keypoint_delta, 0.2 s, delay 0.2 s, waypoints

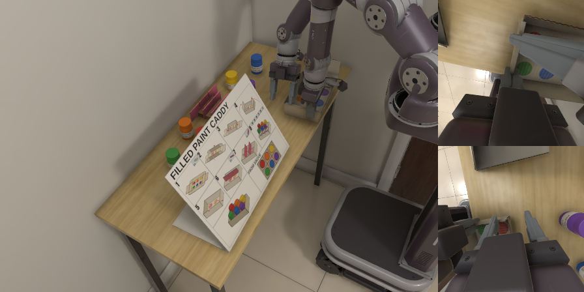R 129 899 983, -12 92 -37, -88 8 47, 57. L 222 928 931, 0 100 0, 47 0 88, 5. Base. Camera 969, -8 75 65, 99 10 0

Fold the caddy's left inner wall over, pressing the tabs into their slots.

R500506501500500502500500502 L501500500500500504496500496 B500500500
